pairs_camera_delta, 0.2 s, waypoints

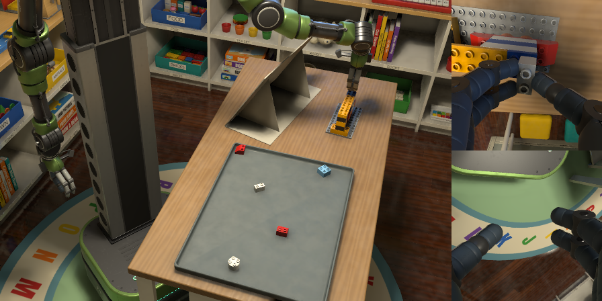R -577 142 1910, 27 87 41, 69 12 -71, 45, tips 0 -32 145, 12 30 147, -12 30 147. L 468 -241 1942, -3 79 61, 38 -56 74, 9, tips 0 12 144, 12 -14 147, -12 -14 146. Base. Camera 1989, 1 -76 -65

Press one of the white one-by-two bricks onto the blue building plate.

R: position x=+0 y=+0 z=+0 rotation rx=+0.0 ry=+0.0 rz=+0.0 grip=+1 thumb thumb_x=+0 thumb_y=-1 thumb_z=+0 index index_x=+0 index_y=+0 index_z=+0 middle middle_x=+0 middle_y=+0 middle_z=+0 | L: position x=+2 y=+1 z=+2 rotation rx=-1.5 ry=-1.2 rz=-0.2 grip=-9 thumb thumb_x=+0 thumb_y=-24 thumb_z=-13 index index_x=+0 index_y=+25 index_z=-12 middle middle_x=+0 middle_y=+23 middle_z=-11 | base forward=+0 left=+0 turn_left=+0.0
